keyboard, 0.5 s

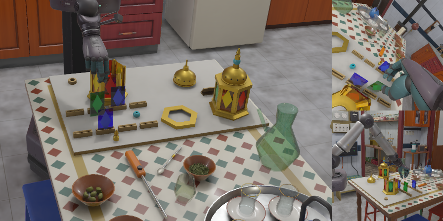R -148 882 1504, 3 100 -9, 36 -10 -93, 16, tips 15 32 124, 24 62 125, 7 62 125, -10 40 66, -22 39 59. Camera 1039, 4 55 83, 100 -8 0

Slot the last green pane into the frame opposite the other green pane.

> a4 f9 s10 q1
